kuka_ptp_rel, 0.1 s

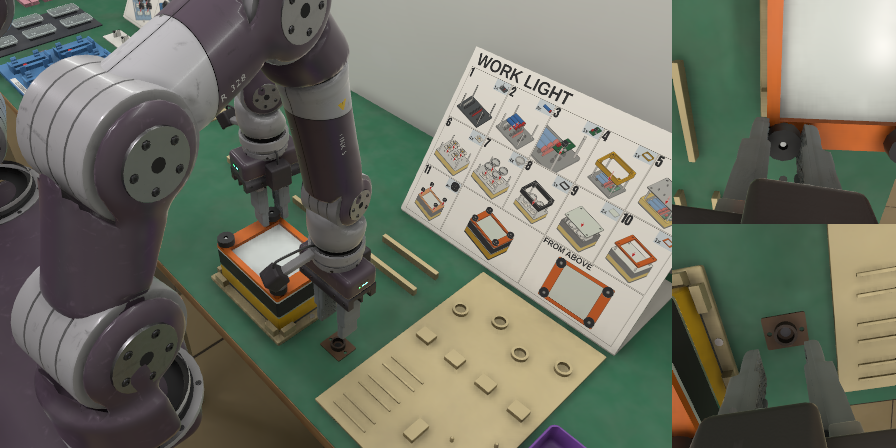R joints -11 19 41 108 1 12 9, 356 -134 864, 0 0 -100, 2 -100 0, 31. L joints -19 23 34 99 0 24 -79, 401 73 894, 0 0 -100, -99 13 0, 23. Torso joints 721. Base. Camera -6 -555 1543, 48 56 -67, 76 -65 0

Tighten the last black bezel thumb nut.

L: GRIP(13.4)
